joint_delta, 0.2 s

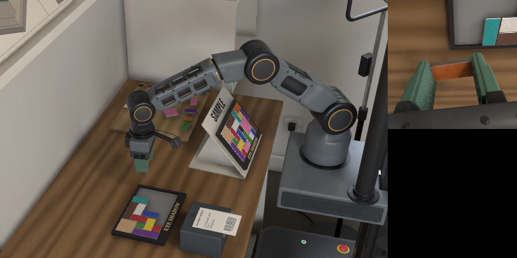R joints -28 46 67 0 68 22, 564 270 107, 0 -1 -100, -11 99 -1, 46. Torso joints 415. Base. Camera 110 1479 1111, 20 -80 -57, -97 -25 1

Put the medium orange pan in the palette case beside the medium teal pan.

R484548481504465575490
